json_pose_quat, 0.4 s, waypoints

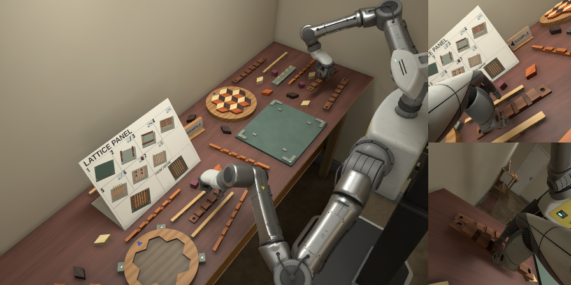R 497 -422 875, -4 1 -100, -99 13 4, 10, tips 16 33 133, 17 70 135, 7 47 70, -11 45 62. L 497 446 858, 5 0 -100, -100 0 -5, 27, tips 14 -21 134, 16 -80 135, 6 -47 80, -11 -44 72. Base. Camera -44 1077 1966, 45 -54 -71, -78 -62 -2
{"right": {"position": [0.497, -0.422, 0.875], "rotation": [0.015, 0.660, -0.751, -0.017], "gripper": 0.010, "thumb": [0.016, 0.033, 0.133], "index": [0.017, 0.070, 0.135], "middle": [0.007, 0.047, 0.070], "ring": [-0.011, 0.045, 0.062]}, "left": {"position": [0.497, 0.446, 0.858], "rotation": [0.020, -0.708, 0.706, -0.017], "gripper": 0.027, "thumb": [0.014, -0.021, 0.134], "index": [0.016, -0.080, 0.135], "middle": [0.006, -0.047, 0.080], "ring": [-0.011, -0.044, 0.072]}, "base": [0.000, 0.000, 0.000]}

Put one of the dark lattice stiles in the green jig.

{"right": {"position": [0.496, -0.369, 0.877], "rotation": [0.014, 0.540, -0.841, -0.024], "gripper": 0.000, "thumb": [0.020, 0.074, 0.113], "index": [0.026, 0.023, 0.109], "middle": [0.007, 0.048, 0.067], "ring": [-0.011, 0.047, 0.060]}}
